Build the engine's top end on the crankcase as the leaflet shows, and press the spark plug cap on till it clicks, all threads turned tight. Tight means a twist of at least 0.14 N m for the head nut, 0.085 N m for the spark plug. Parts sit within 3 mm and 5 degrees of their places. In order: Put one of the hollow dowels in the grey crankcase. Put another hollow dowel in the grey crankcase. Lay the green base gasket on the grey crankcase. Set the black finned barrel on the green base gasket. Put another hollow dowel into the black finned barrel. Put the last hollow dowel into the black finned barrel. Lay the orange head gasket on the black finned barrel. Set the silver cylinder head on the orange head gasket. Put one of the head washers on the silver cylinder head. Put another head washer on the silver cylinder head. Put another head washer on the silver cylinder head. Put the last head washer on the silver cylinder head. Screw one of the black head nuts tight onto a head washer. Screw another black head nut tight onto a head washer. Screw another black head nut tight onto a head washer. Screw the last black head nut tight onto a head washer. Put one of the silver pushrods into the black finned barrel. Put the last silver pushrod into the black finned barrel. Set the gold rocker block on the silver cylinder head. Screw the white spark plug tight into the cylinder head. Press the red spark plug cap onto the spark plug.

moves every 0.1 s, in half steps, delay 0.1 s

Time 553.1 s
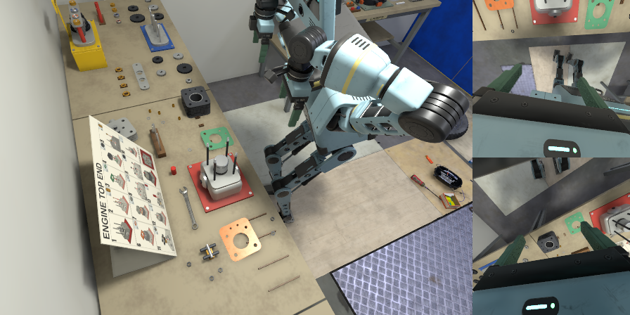C554 R527652476500600500513500401110e513611550 L546652403500600500487500599110e606600354

hold
R502492500e484516490 L502492500e491504487
R502476500500500502500e463534475 L502476500500500502500e480502473
R502460500e457536465 L502460499e478488470
R502450500500500502500e468524461 L502452499e482472479
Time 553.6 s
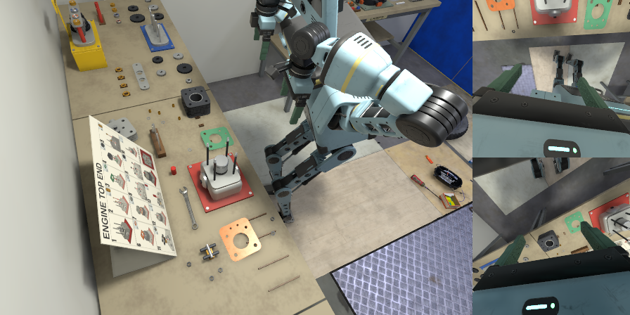C554 R527646476499600499513499401110e507616546 L547647403499600499487501599110e603600350

R500450500e480514464 L502452500e488464489
R500460500e489510469 L500460502e491462494
R496480499502500499500e497504485 L496476501e489466493
R494498499501500496500 L494496499500500498500e487484493
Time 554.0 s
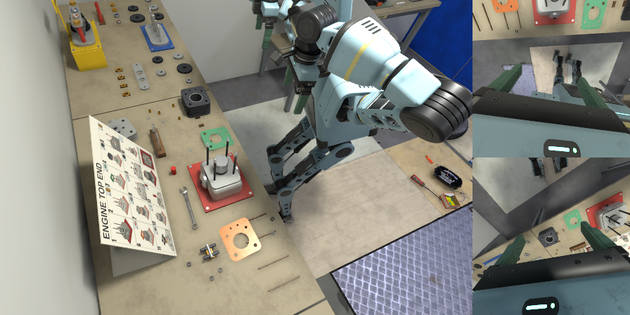C554 R527638476498600499513500401110e505618540 L547638403499600499487501599110e600592348

Le491500496
L498504500
R502496500
hold
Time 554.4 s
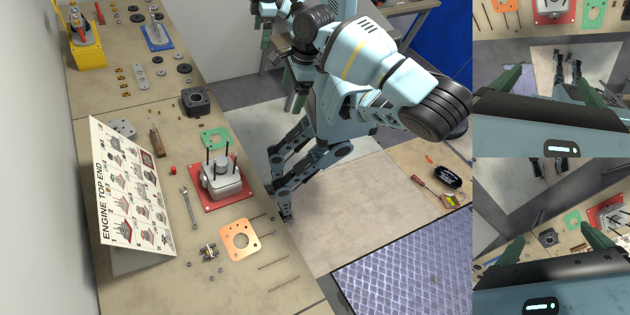C554 R527639476500600499513499401110e504619540 L546639403500600499487501599110e599592347

hold
B502504504
B505510510
B507517516
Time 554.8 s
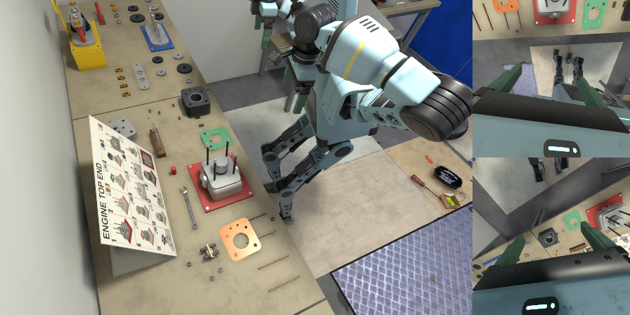C554 R526639474500600499514499401110e503619537 L547639401500600499486501599110e600592346

B510523521
B512528526
B513531529
B514534532
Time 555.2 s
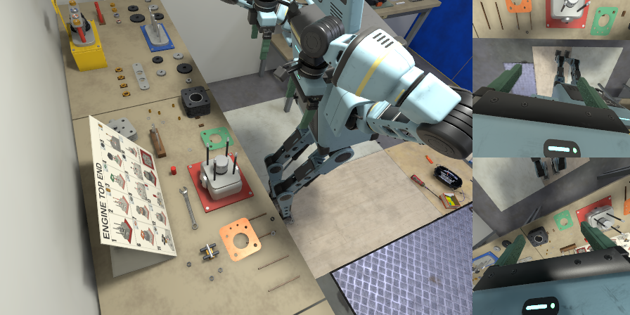C554 R523639455500600499521499402110e496619518 L549639384500600499478501598110e606592334

B515536534
B515536534
B514535532
B513532530
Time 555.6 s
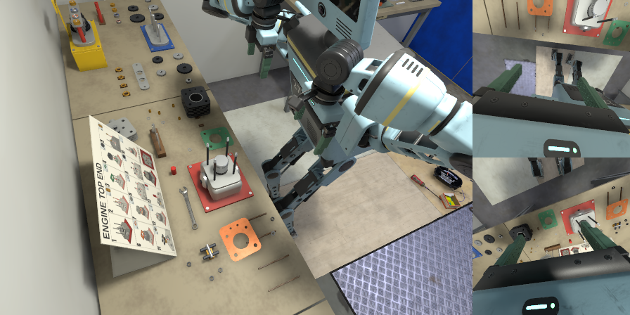C554 R522639431500600500531500405110e488619490 L554639363500600500469500595110e617592319

B512529528
B511525524
B509520519
B506514514
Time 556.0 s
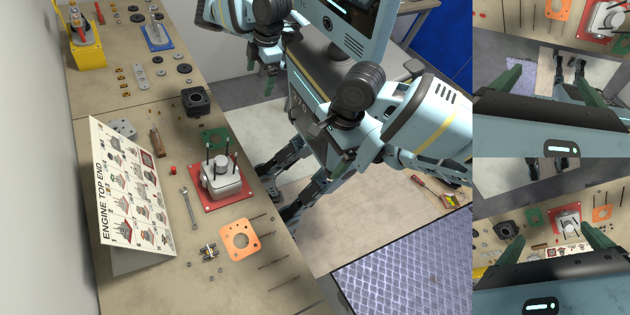C554 R522639413500600500538500407110e484619470 L560639348500600500462500592110e625592308

B504508508
hold
hold
hold
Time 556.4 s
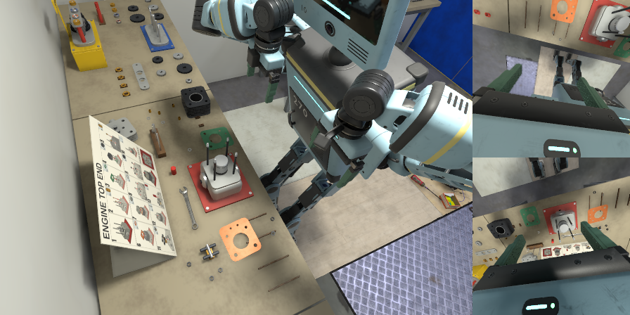C554 R522639411500600499539500408110e483619466 L561639346500600500461501592110e627592307

hold
hold
hold
hold
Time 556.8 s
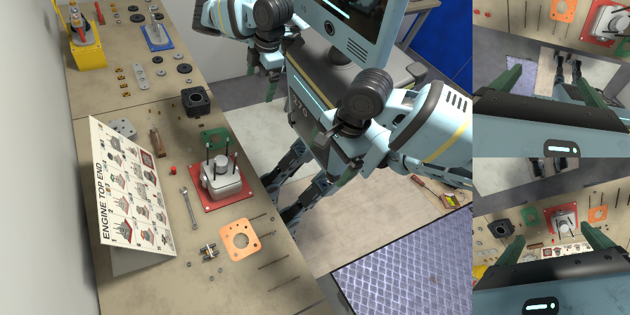C554 R522639410500600499539500408110e483619467 L561639346500600499461501592110e627592307

L500500498500498500500
L502498492501496502500
L501498486501496502500e515506497
L502498482501494502500e518506500
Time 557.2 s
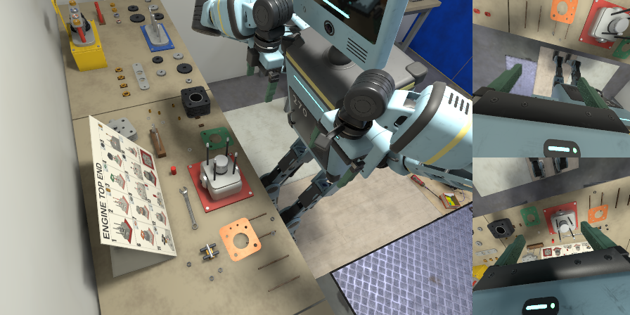C554 R522639411500600499539499408110e483619467 L561639344499600500459500591110e628593306

L503496478501492504500e523510499
L506496475503490505500e526516496
L507496471502490507500e528518494
L508498467502488507500e531520493
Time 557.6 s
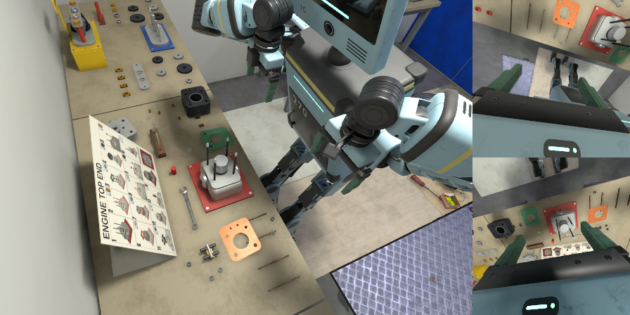C554 R522638411500600499539499408110e483619467 L562638339496600502453496588110e634596305

L508500465504488507500e532524493
L509502463506488508500e534528494
L509504461506486508500e532532493
L512504460506486508500e533536492
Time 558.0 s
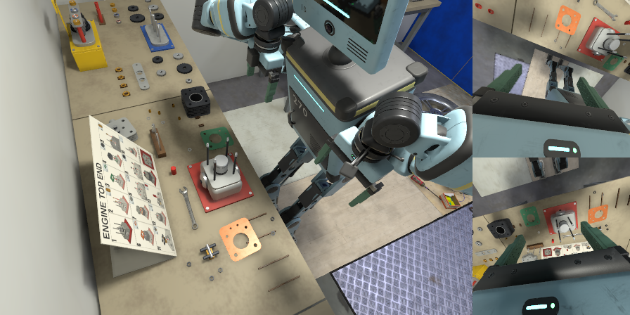C554 R522639411500600499539499408110e483619467 L564638331490599506445489583110e641602304

L512508460509488506500e531540489
L512512460509488506500e530544489
L509516461509490506500e526548488
L507518463511490507500e522550487
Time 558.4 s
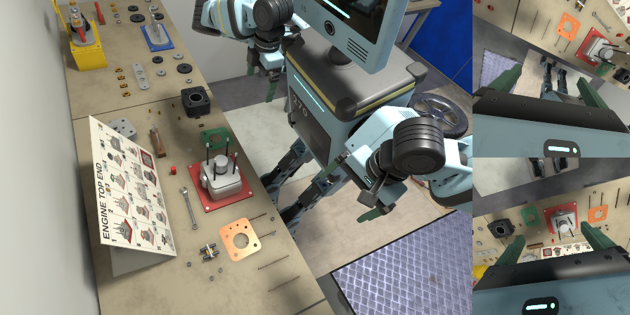C554 R522639411500600499539499408110e483619467 L566640323484598510439482577110e646609302

L504522466511492507500e518552486
L501524469511494507500e512554484
L498528473511496505500e504554483
L495530476511498505500e498552483
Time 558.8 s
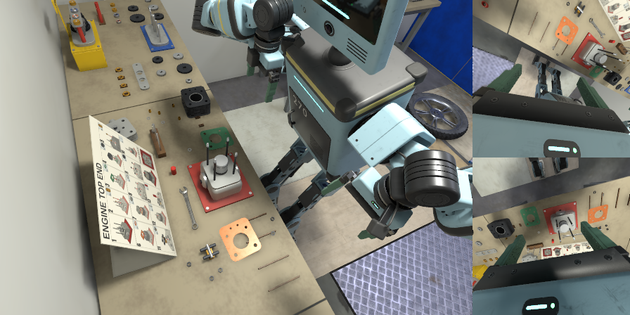C554 R522638411500600499539499408110e483619467 L567646316478596519436471571110e649624298

L490532481510500502500e493556480
L485534486510502502500e482554479
L480534491508504502500e474550479
L474532496506506501500e472540481
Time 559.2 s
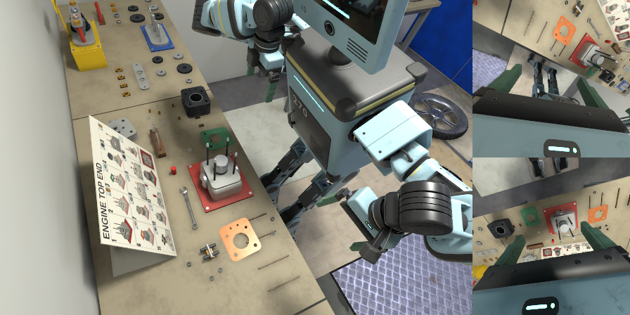C554 R522639411500600499539499408110e483619467 L564653312476593527438464570110e646635293

L471532499504508499500e466536479
L468530503504510499500e460532478
L468526505502510499500e455528481
L467524508499510498500e453522480
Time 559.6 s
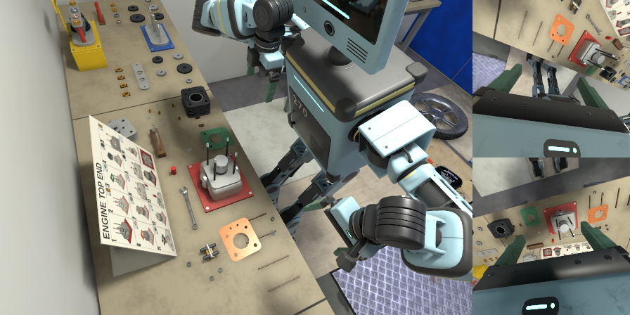C554 R522638411500600499539499408110e483619467 L557659313478593531443462573110e638642289

Re500498502 L467522510497512495500e452512484
L465520510495512495500e452506484
L467518510493512496500e451500488
L469516511491512496500e453494491
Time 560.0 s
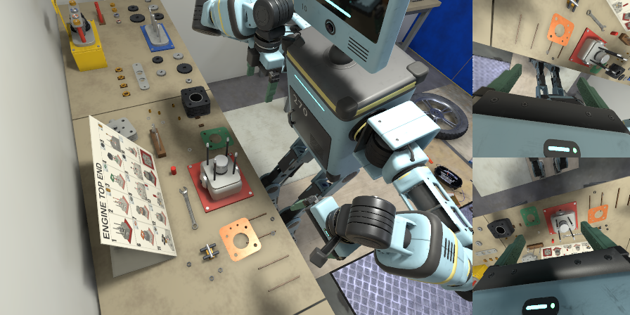C554 R522639411500600500539500408110e483619466 L550664315484594530448467579110e627644286

L471510509489512495500e454486493
L473510508487512493500e456484494
L476508506487510493500e458482496
L476504505487508495500e464482497
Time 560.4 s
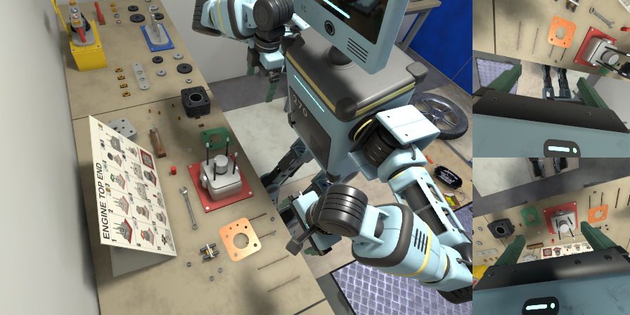C554 R522639411500600499539500408110e483619466 L544666317491597522454476586110e618641285

L479502503487508495500e465476500
L483502502487506495500e471474501
L486500499486506497500e477474503
L488500497486506497500e479476503
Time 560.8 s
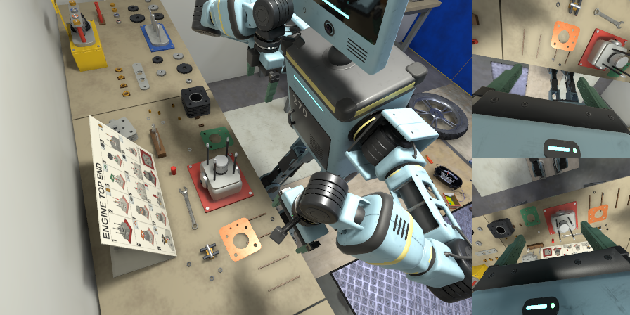C554 R522639411500600499539500408110e483619466 L540666317496599513458487590110e612636285

L488500497486504497500e479478503
L490498498489502495500e483482502
L493496496491502496500e485482503
L493498494492502498500e491482502
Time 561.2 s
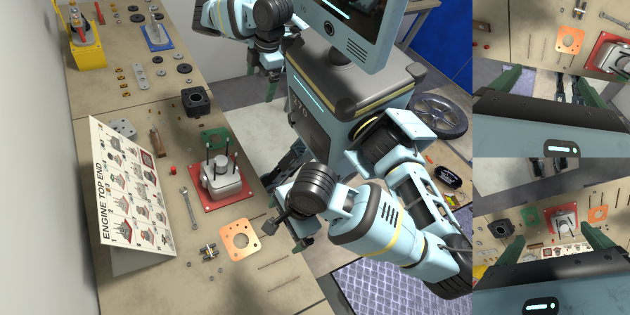C554 R522638411500600499539499408110e483619466 L538666316499600504460496591110e608631286

L495500495492502498500e493488502
Le494490501
L498500500496500499500
L500500500
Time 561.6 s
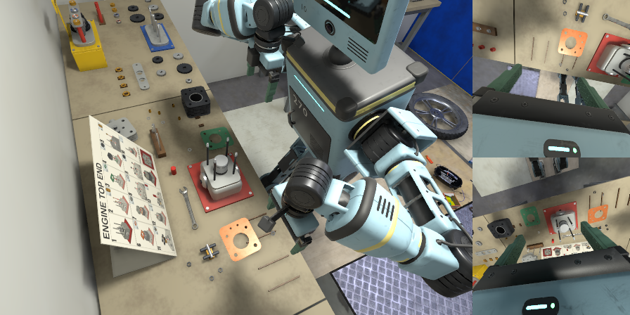C554 R522638411500600499539499408110e483619467 L537666315500600500460500592110e606629286

hold
hold
R498502501500500500460
R487510511500502500460e496496526
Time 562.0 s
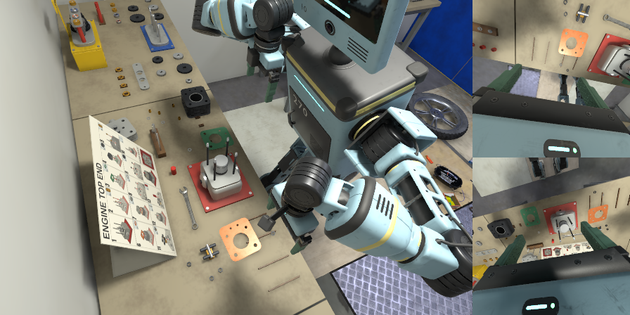C554 R522639411500600499539499408109e483619467 L537665315500600500460500592110e606629286

R472520522500502498460e493492554
R452532538501504496460e490498582
R434544552501508496460e495496604
R419558563501510494464e502498626
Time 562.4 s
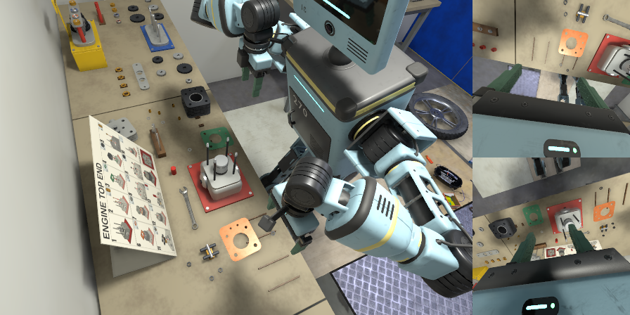C554 R513645418502600500536500407051e482618483 L537665315500600500460500592110e606629286

R414564568502512492500e509508617
R414560568502514492500e508528603
R416568566502516490500e503556583
R416568566502518490500e506558576
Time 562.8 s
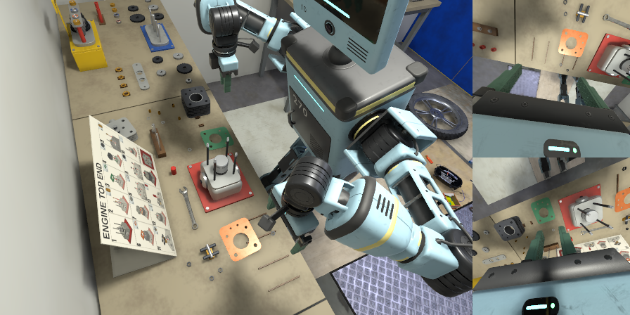C554 R494660433509600501526499404030e483625506 L538666315500600500460500592110e606629286

R416568566503520488500e512552569
R419572565503522486500e514550561
R419574561503522486500
R422578559502524484500
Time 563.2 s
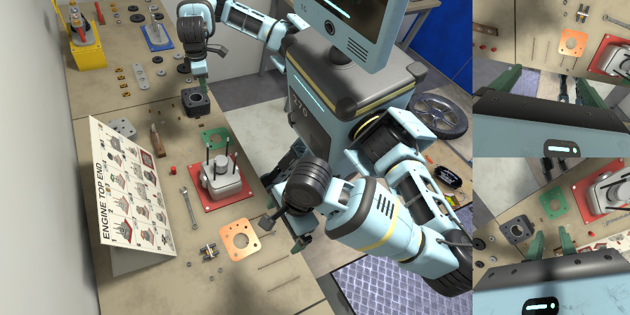C554 R477675447519598502511499401030e485636519 L537666315500600500460500592110e606629286

R424578558500528484500
R427582556500532482500
R432586553498532481500
R437594547496534481500
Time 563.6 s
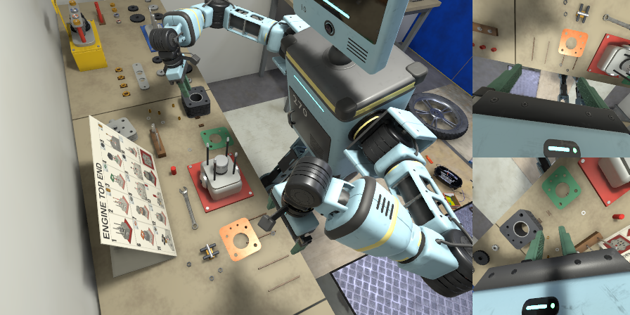C554 R463691458531595497491499400030e487643524 L537665315500600500460500592110e606629286

R445602538497536479500e497536495
R461606524496532481500
R474604512495526486500
R489592503498514493500
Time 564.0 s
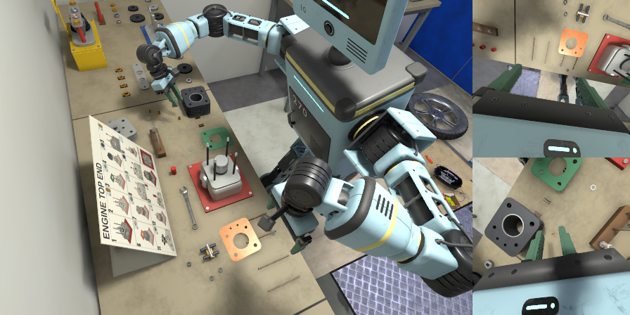C554 R452716466544589484466500406030e487654523 L537665315500600500460500592110e606629286

R498576500
R500552498
R500532500500502502500
R500514498
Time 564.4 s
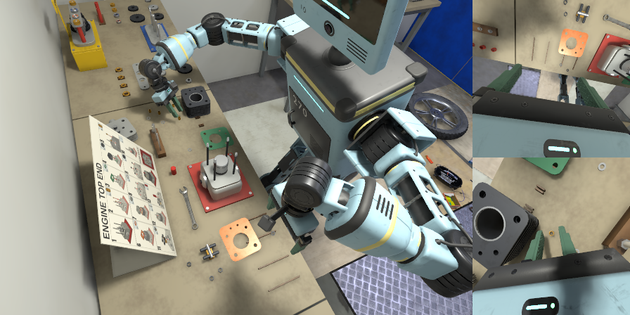C554 R452728466544588483464500407030e487659521 L537665315500600500460500592110e606629286

hold
hold
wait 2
R502502500
R504504501
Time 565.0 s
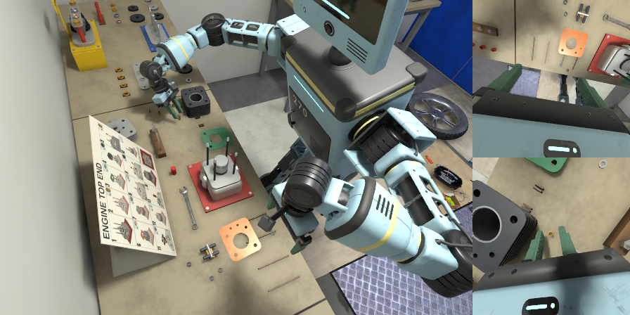C554 R452729466543588483463500407030e487659521 L537665315500600500460500592110e606629286

R506508501
R505510503
R501510502
R500510500
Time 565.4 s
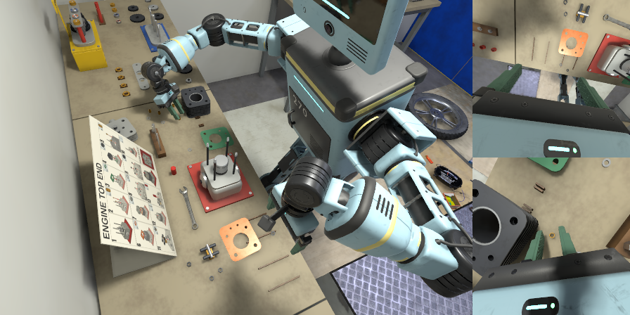C554 R453730466544588483463500407030e487660521 L537665315500600500460500592110e606629286

R500512498
R500512500
R500512500
R500510500
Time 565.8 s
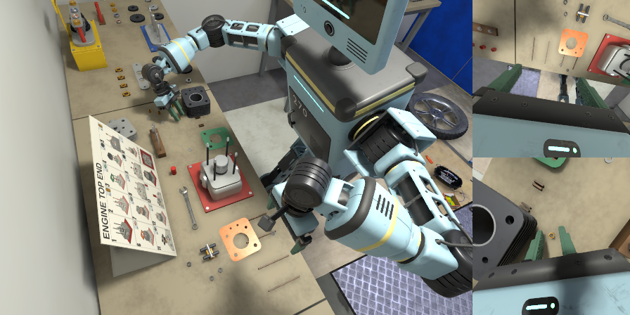C554 R453733466544588483463500407030e487661521 L537665315500600500460500592110e606629286

R500510500
R498510500
R500512500
R500500500
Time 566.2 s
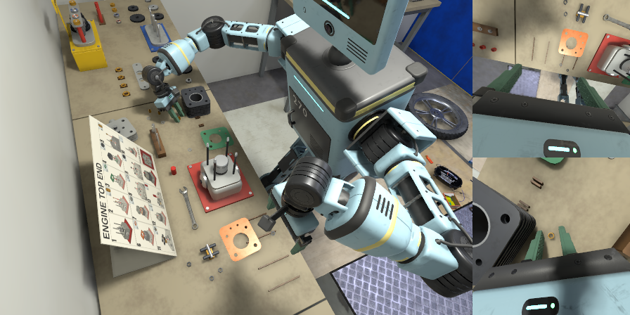C554 R453734466544588483463500407030e487662520 L538665315500600500460500592110e606629286

hold
hold
hold
hold
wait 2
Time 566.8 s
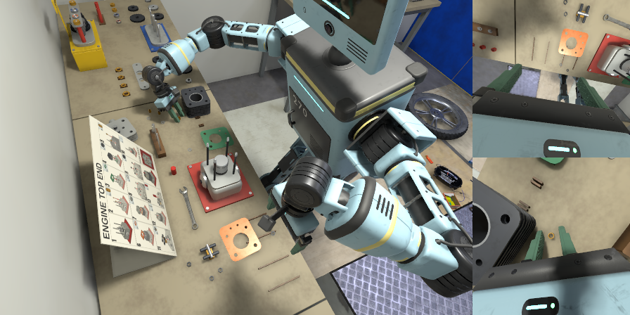C554 R453734466544588483463500407030e487662520 L537665315500600500460500592110e606629286

R500496502
R500494502
hold
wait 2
R500500500500500500470
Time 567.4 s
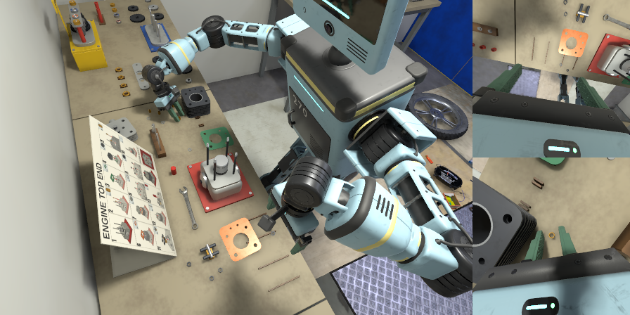C554 R453734466544588483463500407030e487661521 L537665315500600500460500592110e606629286

hold
hold
hold
hold
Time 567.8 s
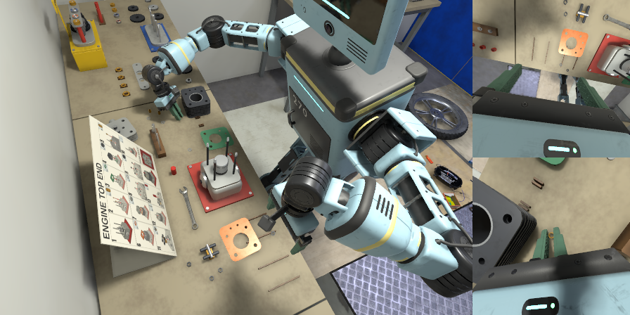C554 R453734466544588483463500407010e487661521 L537665315500600500460500592110e606629286

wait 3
R500482500
R500462500
R500440500
R502428500500498498500
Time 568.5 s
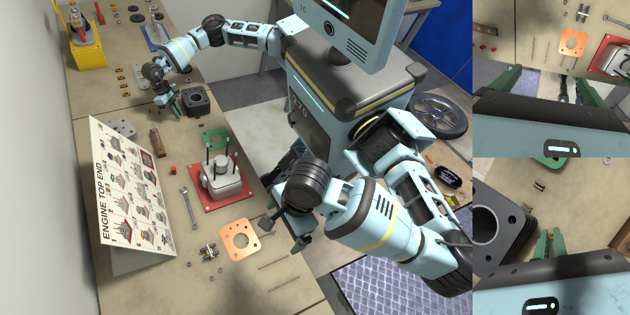C554 R453728466543588483463500407010e487659522 L537665315500600500460500592110e606629286

R503432497
R507446487
R517454463
R530452435
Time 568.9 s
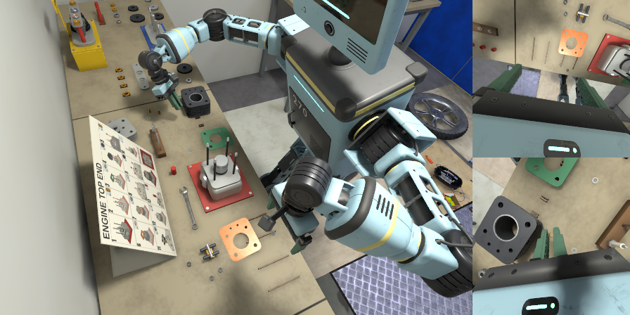C554 R454715464544588483464500407010e487654523 L537665315500600500460500592110e606629286

R542448413e484480471
R547444400e480478462
R549442392e477480451
R549446392e477484443
